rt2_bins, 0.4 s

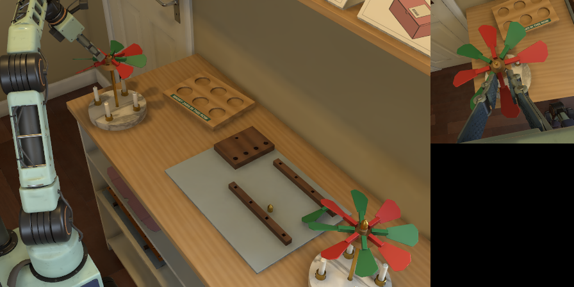R 399 473 1120, 51 3 -86, 5 -100 0, 22. Base. Camera -91 -937 2019, 41 62 -67, 83 -56 -2

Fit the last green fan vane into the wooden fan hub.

0 148 79 136 127 130 126 214 128 128 128
